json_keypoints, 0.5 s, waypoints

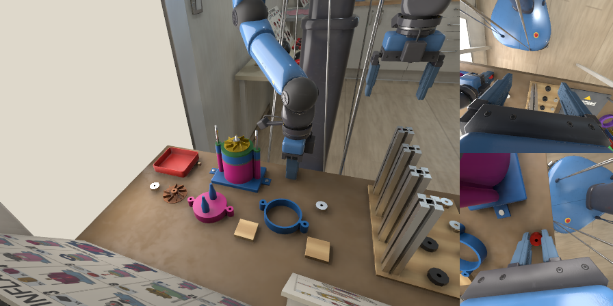R 321 -28 14, 0 0 -100, -100 1 0, 23. L 212 171 215, 0 0 -100, 0 100 0, 94. Base. Camera 830 22 462, -73 -33 -60, -36 93 -8
{"right": {"points": [320.5, -27.6, 134.5, 342.4, -27.7, 14.5, 298.9, -27.5, 14.4]}, "left": {"points": [212.5, 171.1, 335.1, 212.5, 228.1, 215.2, 212.5, 114.1, 215.1]}, "base": [0.0, 0.0, 0.000]}

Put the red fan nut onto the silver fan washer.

{"right": {"points": [323.5, -38.3, 225.4, 340.8, -27.2, 105.5, 306.9, -48.4, 105.3]}, "base": [0.1, 0.1, 0.000]}
